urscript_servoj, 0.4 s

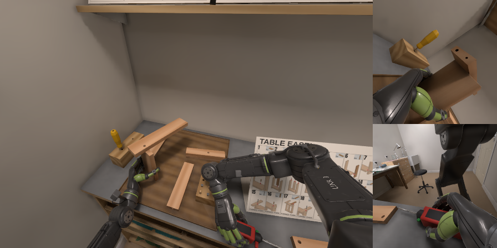R joints 67 37 -108 90 112 -101 -80, 241 -255 28, -42 -58 -70, -85 53 7, 45, tips 15 17 124, 21 77 125, 4 77 125, -13 78 121, -28 79 109. L joints 12 16 -35 79 47 15 67, 558 40 82, 49 -87 10, -87 -49 0, 82, tips 15 1 124, 21 -103 125, 4 -89 126, -12 -93 122, -28 -102 104. Torso joints 454. Base. Head -13 38. Camera 107 -20 636, 77 -17 -61, -22 -98 0
servoj([1.1743, 0.6529, -1.8916, 1.5755, 1.9582, -1.7584, -1.3990]) # right
rq_move(135) # right
set_thumb([0.015, 0.017, 0.124]) # right
set_index([0.021, 0.077, 0.125]) # right
set_middle([0.004, 0.077, 0.125]) # right
set_ring([-0.013, 0.078, 0.121]) # right
set_little([-0.028, 0.079, 0.109]) # right
servoj([0.2101, 0.2758, -0.6159, 1.3854, 0.8179, 0.2666, 1.1649]) # left
rq_move(38) # left
set_thumb([0.015, 0.001, 0.124]) # left
set_index([0.021, -0.103, 0.125]) # left
set_middle([0.004, -0.089, 0.126]) # left
set_ring([-0.012, -0.093, 0.122]) # left
set_little([-0.028, -0.102, 0.104]) # left
set_torso([0.454])
set_base([0.000, 0.000, 0.0000])
set_head([-0.2222, 0.6586])

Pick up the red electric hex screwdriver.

rq_move(161) # right
set_thumb([0.015, 0.022, 0.124]) # right
set_index([0.021, 0.076, 0.125]) # right
set_middle([0.004, 0.069, 0.125]) # right
set_ring([-0.013, 0.070, 0.121]) # right
set_little([-0.028, 0.070, 0.109]) # right
servoj([0.2119, 0.2756, -0.6200, 1.3817, 0.8213, 0.2728, 1.1742]) # left
rq_move(79) # left
set_thumb([0.013, -0.053, 0.116]) # left
set_index([0.021, -0.081, 0.129]) # left
set_middle([0.005, -0.076, 0.124]) # left
set_ring([-0.012, -0.084, 0.122]) # left
set_little([-0.029, -0.093, 0.108]) # left
set_base([0.000, 0.000, 0.0001])
